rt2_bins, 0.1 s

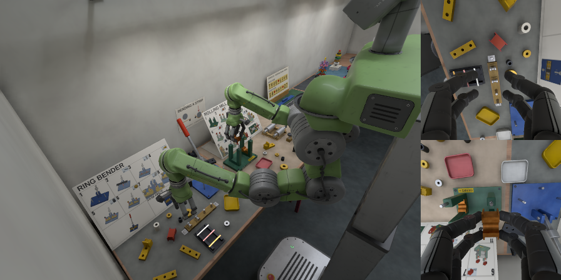R 530 -15 196, 0 0 -100, 1 100 0, 21, tips 18 -19 146, 18 19 146, -18 18 146, -18 -19 145. L 417 434 144, 0 0 -100, 98 -17 0, 43, tips 18 29 147, 18 -29 147, -18 -29 147, -18 29 147. Base. Camera -61 698 841, 61 -55 -58, -71 -71 -7

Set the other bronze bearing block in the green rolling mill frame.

0 129 129 128 129 128 129 242 128 128 128 128 128 128 128 128 128 128 128 128 128 128 128 128 128 128 168 128 128 128 128 128 128 128 128 128 128 128 128 128 128 128
